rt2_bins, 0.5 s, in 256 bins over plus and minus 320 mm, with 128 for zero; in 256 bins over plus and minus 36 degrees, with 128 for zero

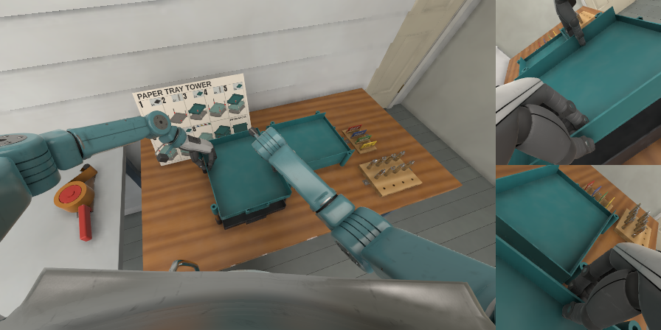R 487 -92 126, 5 21 -98, 38 -91 -17, 0, tips 15 39 124, 24 52 125, 7 52 125. L 489 161 130, -15 -5 -99, -37 93 1, 0, tips 16 -40 124, 24 -53 126, 6 -54 125. Base. Camera 104 2 717, 56 2 -83, 3 -100 0

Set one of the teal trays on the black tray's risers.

0 128 128 125 130 126 128 255 128 128 128 128 128 128 128 128 128 128 128 125 130 126 126 253 128 128 128 128 128 128 128 128 128 128 128 128
